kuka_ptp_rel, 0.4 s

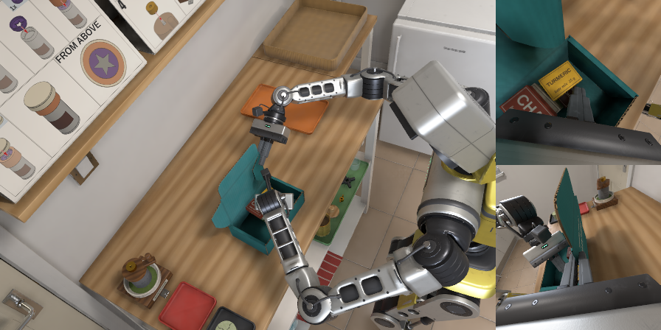R joints 74 24 -68 63 -57 61 -58, 577 1 157, 6 88 -47, 99 -11 -8, 4. L joints 55 30 -56 91 -108 72 -23, 512 51 36, 18 -51 -84, -94 -33 -1, 0. Torso joints 429. Base. Camera 134 677 1203, 36 -49 -79, -90 -40 -16

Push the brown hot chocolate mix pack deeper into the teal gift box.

R: PTP_REL {A1 0.03, A2 -0.01, A3 -0.01, A4 0.03, A5 -0.02, A6 -0.01, A7 0.05}
R: GRIP(0.3)
L: PTP_REL {A1 -0.24, A2 1.67, A3 0.71, A4 -0.17, A5 1.35, A6 0.05, A7 -1.86}
